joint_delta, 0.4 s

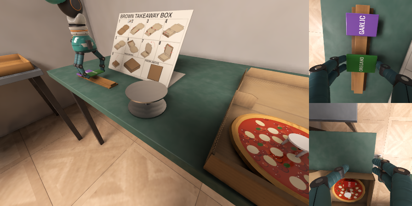R joints 94 109 -88 125 101 -76 -144, 338 -401 174, 1 0 -100, -100 1 -1, 54, tips 0 -36 145, 12 35 146, -12 35 146. L joints 98 84 -122 77 -62 54 -3, 456 540 42, 0 0 -100, 100 -3 0, 66, tips 0 44 146, 12 -39 147, -12 -39 147. Torso joints 469. Base. Head 31 38. Camera 182 45 233, 68 41 -61, 51 -86 0

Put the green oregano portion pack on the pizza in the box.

R501501501501501499500501t500500500i500500500m500500500 L607543483562466570544485t500494500i500504500m500504500 B500500500
